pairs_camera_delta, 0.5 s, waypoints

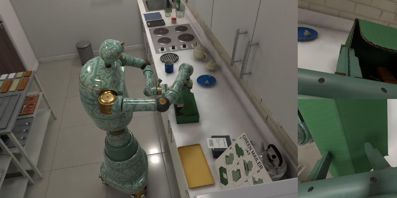R 227 -27 1649, -4 75 66, 100 2 3, 70. L 213 -62 1789, 100 -2 2, 3 66 -75, 2. Base. Camera 1273, -8 -75 -66

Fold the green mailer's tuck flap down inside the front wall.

R: position x=+0 y=+1 z=+0 rotation rx=-0.1 ry=+0.2 rz=+0.0 grip=-1 | L: position x=+0 y=+0 z=+0 rotation rx=+0.0 ry=+0.3 rz=+0.3 grip=+52 | base forward=+0 left=+0 turn_left=+0.0
